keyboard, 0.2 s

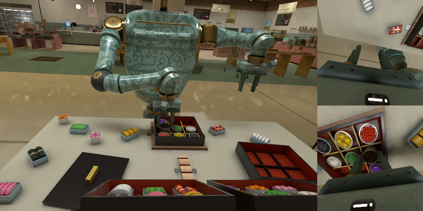R 53 391 645, 1 100 1, -100 1 -6, 44. L 430 238 757, 0 100 0, -100 0 -6, 52. Base. Camera 447, 3 42 91, 100 -7 0

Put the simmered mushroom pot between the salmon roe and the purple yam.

R> f8 x3
